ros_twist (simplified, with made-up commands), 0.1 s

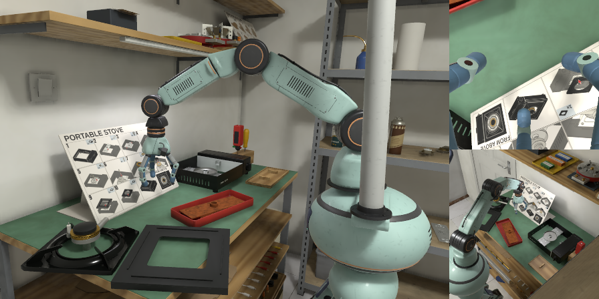R 595 180 108, 0 -1 -100, 90 43 0, 90, tips 0 -53 147, 46 26 147, -46 26 147. Base. Camera -71 968 443, 45 -87 -22, -88 -46 4

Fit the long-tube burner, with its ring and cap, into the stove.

twist: {linear: {x: 0.000, y: 0.000, z: 0.000}, angular: {x: 0.00, y: 0.00, z: 0.00}}
gripper: {position: 0.090}
thumb: {thumb_x: 0.000, thumb_y: 0.000, thumb_z: 0.000}
index: {index_x: 0.000, index_y: 0.000, index_z: 0.000}
middle: {middle_x: 0.000, middle_y: 0.000, middle_z: 0.000}
cmd_vel: {linear: {x: 0.000, y: 0.162}, angular: {z: 0.00}}
